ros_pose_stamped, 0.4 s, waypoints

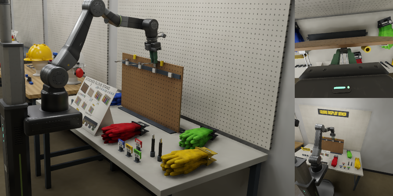R 694 -14 408, 18 1 -98, 4 -100 0, 23. Base. Camera -513 -1746 718, 54 80 -25, 83 -55 4
pose: {position: {x: 0.6936, y: -0.0143, z: 0.4082}, orientation: {x: -0.996, y: -0.019, z: -0.088, w: 0.002}}
gripper: {position: 0.0229}
base: {forward: 0.0000, left: 0.0000, turn_left: 0.000}

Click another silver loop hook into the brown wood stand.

pose: {position: {x: 0.6938, y: -0.0142, z: 0.4003}, orientation: {x: -0.996, y: -0.019, z: -0.088, w: 0.002}}
gripper: {position: 0.0000}
base: {forward: -0.0001, left: 0.0002, turn_left: 0.000}
